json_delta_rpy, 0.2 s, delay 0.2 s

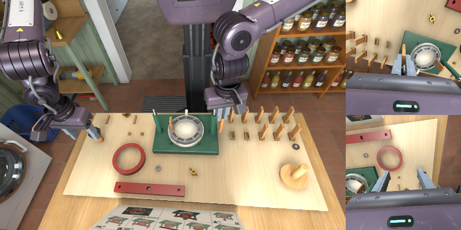R 546 -359 244, 0 0 -100, -4 -100 0, 65. L 457 78 223, -1 0 -100, 18 -98 0, 8. Base. Camera 832 -1 728, -60 -13 -79, -7 99 -11

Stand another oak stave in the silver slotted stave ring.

{"right": {"position": {"x": -0.4, "y": 0.0, "z": 0.2}}, "left": {"position": {"x": -8.5, "y": -55.3, "z": 8.0}, "rotation": {"roll": 0.0, "pitch": -0.2, "yaw": 8.1}, "grip": 0.00}}
